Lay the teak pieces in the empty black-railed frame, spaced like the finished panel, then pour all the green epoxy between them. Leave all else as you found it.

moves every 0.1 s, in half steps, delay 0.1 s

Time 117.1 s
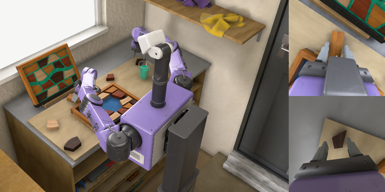C540 R509841753504597522598500481060e553772672 L418849652458590514534501594048e454780563

L500506500
L500502500501500498497
hold
L498500499500500500497
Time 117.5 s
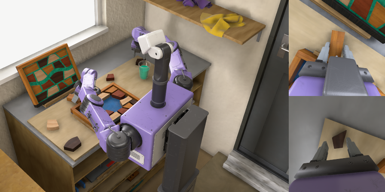C540 R509841753504597522598500481060e553772672 L418850652459590515533500594045e455780563

L501500498500500500497
L501500498500500500497
L500498500500500500497
L500500500500500500497
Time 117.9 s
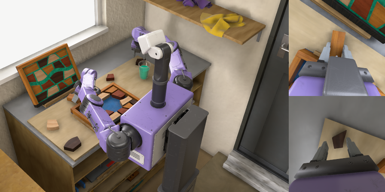C540 R509841753504597522598500481060e553772672 L418850652459590515533500594039e455780563

L500500500500500500497
hold
L500500500500500500497
L500498500
L500486500
L501470498
L501446498e480470490
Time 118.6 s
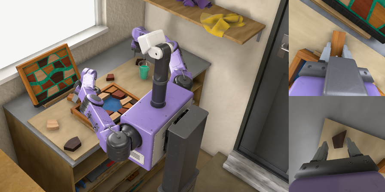C540 R509841753504597522598500481060e553772672 L418849652459590514533500594039e454779563

L501432498500504500500
L502426494500514500500
L506434490500530500500
L514454480500552500500
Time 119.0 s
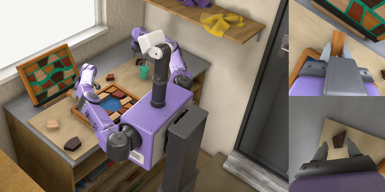C540 R509841753504597522598500481060e553772672 L419839652459590516537500593039e449772560

L520474471500574500500e413456420
L526490463500590500500
L529498460501600498500
L531498459501604498500e424506405
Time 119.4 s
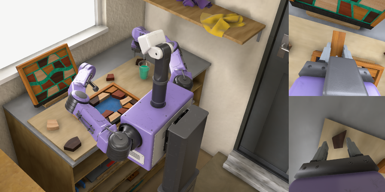C540 R509841753504597522598500481060e553772672 L422834647468590530570500572039e435766547

L532500457501606498500e433524409
L533500455500606500500e443538415
L534500453500606500500e454546426
L534500451500606500500e465548437
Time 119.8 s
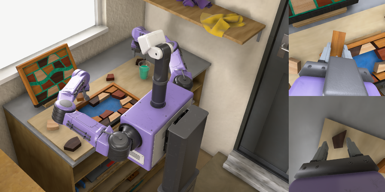C540 R509841753504597522598500481060e553772672 L427834640490590543598500522039e426770533

L535502449500604500500e474550451
L533506451501602498500e482546463
L530512452501596498500e490548477
L525522458501582498500
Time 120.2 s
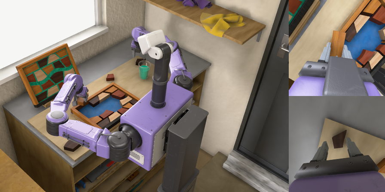C540 R509841753504597522598500481060e553772672 L432834632515590541594500466039e422777526

L520528467501564498500
L513524479500540500500
hold
hold
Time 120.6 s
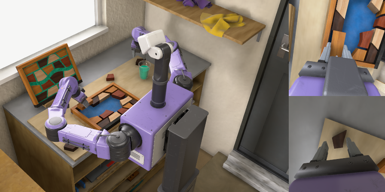C540 R509841753504597522598500481060e553772672 L435838627528590534577500436039e422782525

hold
hold
R506504500501502498500 L498516499
R511510500 L496532499
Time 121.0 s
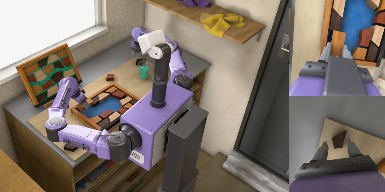C540 R509841753504597522598500480060e553772672 L435839627529590533576500435039e422782525

R513522501 L498544499
R509532499 L498546499
R506538500 L500538500
R503538499 L500530500e503518503
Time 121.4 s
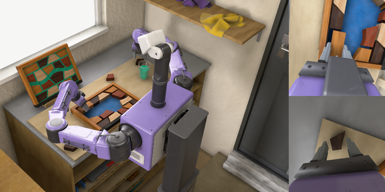C540 R510845753505597522598500480060e553774672 L435846627529590533576500435039e422785526

R500530500 L500520500e503518499
R500520500 L500512500e502512501
R500510500
R500504500500500500497 L500502500500500500503
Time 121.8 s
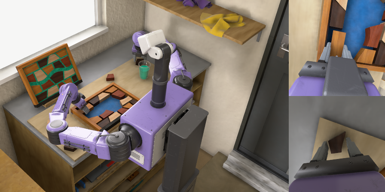C540 R511849753505597522598500480060e552776672 L435848627529590533576500435039e423787526

hold
R500500500500500500497
hold
R499500497500500500497
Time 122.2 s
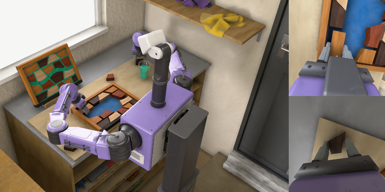C540 R511850753505597522598500480054e552776672 L435849627529590533576500435042e423787526

hold
R501500498500500500497
hold
R502498501500500500497
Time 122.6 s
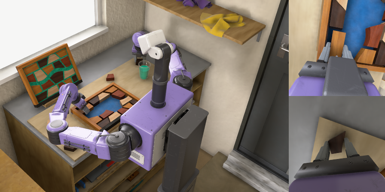C540 R510850753505597522598500480048e552776672 L435849627529590533576500435042e423787526

hold
R500496500500502500497 L500498500499500502500
R500486500 L501498498491498516500
R498470499500500500497 L499496497482498529500
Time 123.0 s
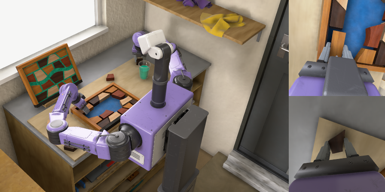C540 R511849753505597522598499479046e552775672 L435849627527591532576500435042e423786526

R500448500 L499494497475496542500
R500432500 L497490497471496546500e522444554
R500430496 L497490497470496548500
R495438491500502500500 L497488497472496549500
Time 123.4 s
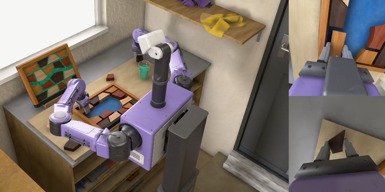C540 R510840753505597522598500480046e554771672 L435847627504598519576509436042e426778534

R486458481500504500500 L497490497488496547500
R479478472 L499490497506496543500e506464507
R469492460500506500500 L499492497518498535500
R459496447500508500500e511488500 L499494497518500524500
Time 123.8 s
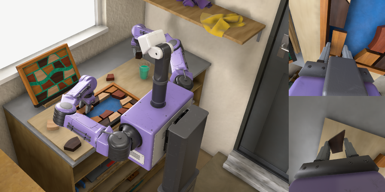C540 R508835749505597522597500478046e556768672 L434846627480596517573526437042e428771538

R440498423500512500500e510484497 L495496502512500513500
R424498399498516499500e504482495 L491498507
R413500377498520499500 L487498510
R408500362498522499500 L487498510502500501500
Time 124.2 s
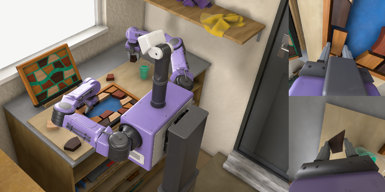C540 R497835735507597522595500470046e557765672 L433846627474594522572534439042e428771537

R412500353500522500500 L491500507
R419498347500522500500 L495498502
R428498345500522500500e472468489 L500494500
R439500340498524499500 L503486497498500499500
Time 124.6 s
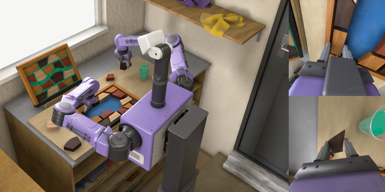C540 R483835712510597521591500459046e553759670 L432845628474594522571534439042e428771537

R448500337497524501500 L506476496492500493500
R457500332497524501500 L506466491487500484500
R465500329498522499500e461462480 L505466472483500478500
R472500326498522499500e458462477 L502470445480498475528
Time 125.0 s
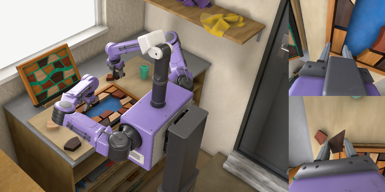C540 R475835686512597520585501447046e548753667 L433841627480596517573526437042e428769537

R480502328498522499500e455462473 L497480404480498475500
R486506335498522499500e451466472 L494490369480496475500e460490407
R493516361498518499500 L490496341480496475500e455490381
R496524391498514499500 L490500326481494477500e460492363
